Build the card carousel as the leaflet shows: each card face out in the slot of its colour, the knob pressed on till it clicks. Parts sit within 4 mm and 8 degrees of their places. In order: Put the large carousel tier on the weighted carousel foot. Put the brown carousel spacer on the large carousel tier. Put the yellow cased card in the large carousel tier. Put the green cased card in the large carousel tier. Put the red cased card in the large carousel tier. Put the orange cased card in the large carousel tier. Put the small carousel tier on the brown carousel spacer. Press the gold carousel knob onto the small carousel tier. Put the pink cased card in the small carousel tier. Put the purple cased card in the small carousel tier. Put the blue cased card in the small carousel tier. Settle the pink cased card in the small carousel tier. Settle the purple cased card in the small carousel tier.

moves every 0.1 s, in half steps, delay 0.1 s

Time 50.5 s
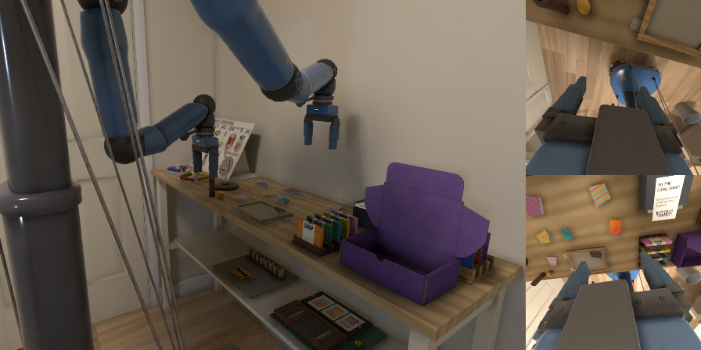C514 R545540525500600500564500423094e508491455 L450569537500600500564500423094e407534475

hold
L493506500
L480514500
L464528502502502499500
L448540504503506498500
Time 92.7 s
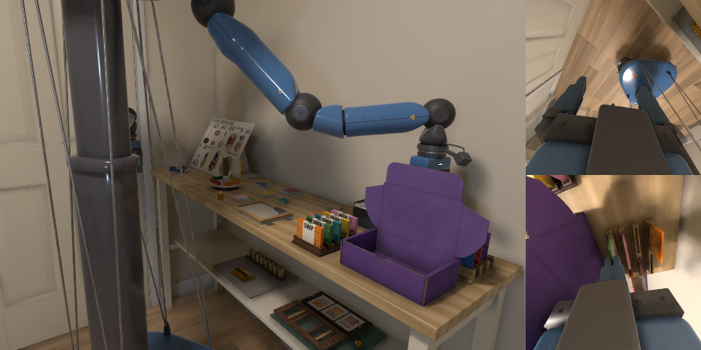C514 R600566455498600498588502548003e524511477 L358584609500600500588500452094e366535530

R454462607506536489500
R451468611508530489500
R449474611511528490500
R447476612511526492500
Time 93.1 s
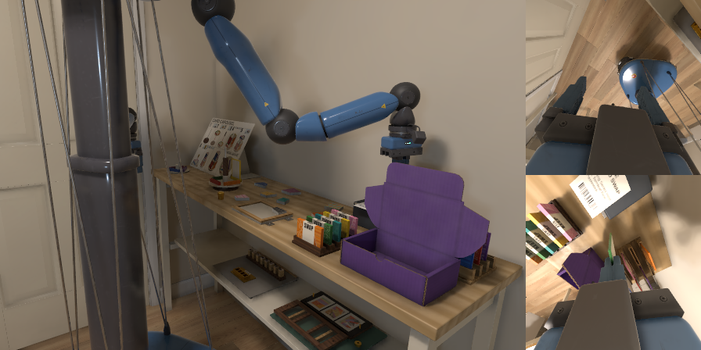C514 R591557478507600502597493524003e511522487 L358584610500600500588500452094e366535530

R447480612511524492500
R447482612511522490500
R445484610511522492500
R443484610509522492500
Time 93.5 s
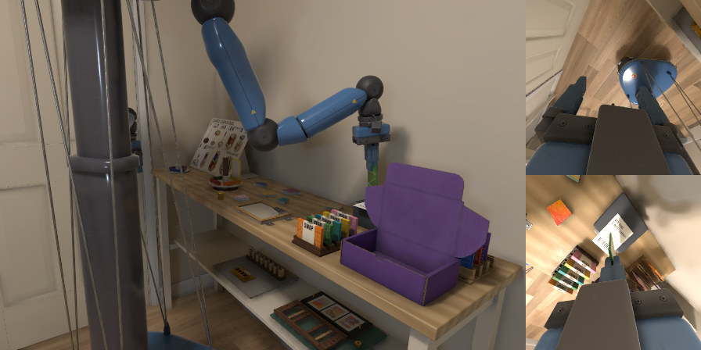C514 R579552502516599507599484504003e498528495 L358584609500600500588500452094e366535530

R441486611509520492500
R440486609511518494500
R438488607511518494500
R438488607511518494500
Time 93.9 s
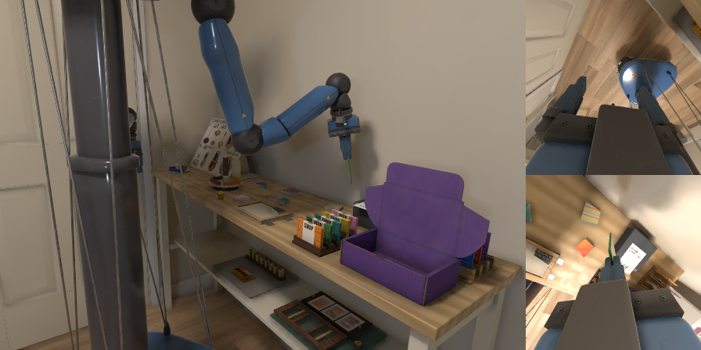C514 R566548526523597510597479488003e487532500 L358584609500600500588500452094e366535530

R438490607510518496500
R436490605510516496500
R434490606510516496500
R434490604510516498500
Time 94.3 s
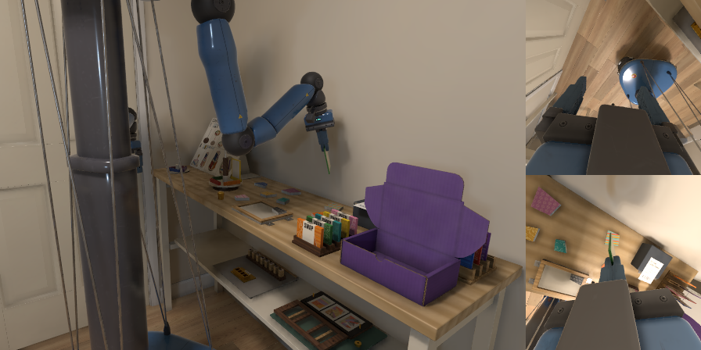C514 R552546550528595514593476473003e480533503 L358584609500600500588500452094e366535530

R432492604508516499500
R429492602508516499500
R429492600508514501500
R427494599509514503500
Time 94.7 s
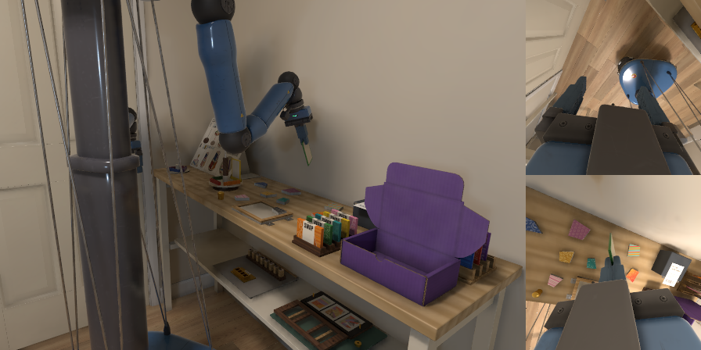C514 R537544572532593515588476460003e477532510 L358584609500600500588500452094e366535530

R424494597507514503500
R422494595507516503500
R420494594505516505500
R415494590505514505500
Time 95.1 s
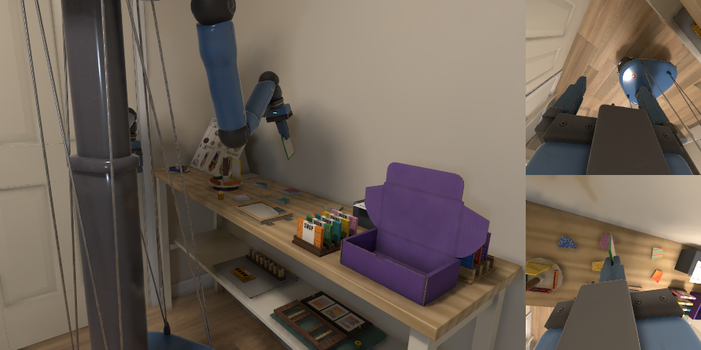C514 R520543594533593516583480448003e476529521 L358584609500600500588500452094e366535530

R413496587503514508500
R410498583504516510500
R405498580502516512500
R401500575500516514500
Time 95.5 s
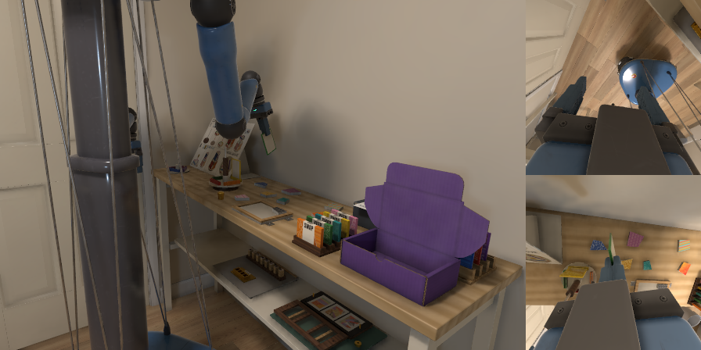C514 R501542614530594514577485438003e472524536 L358584610500600500588500452094e366535530

R397504565499518516500
R389508556497518521500
R387518538496518523500
R389530518492518524500
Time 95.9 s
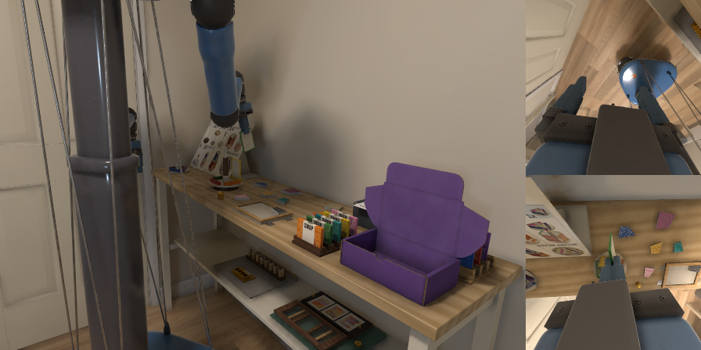C514 R477543629520598509569493428003e465515549 L358584610500600500588500452094e366535530

R402548495492516524500
R423566476493512521500
R449580470494508515500
R474584476497506509500
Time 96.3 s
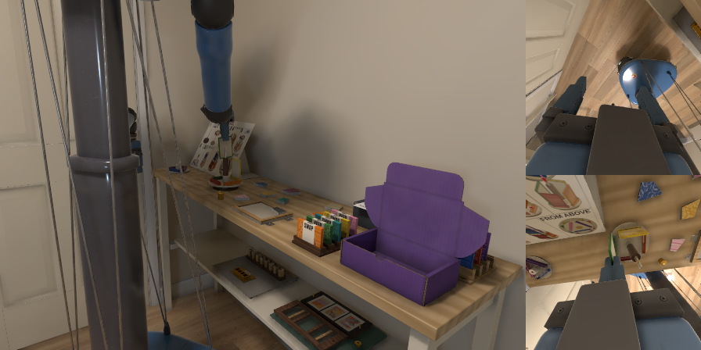C514 R455553629504600502561499421003e460514550 L358584610500600500588500452094e366535530

R490568485499502504500
R497540494
R500518498
hold
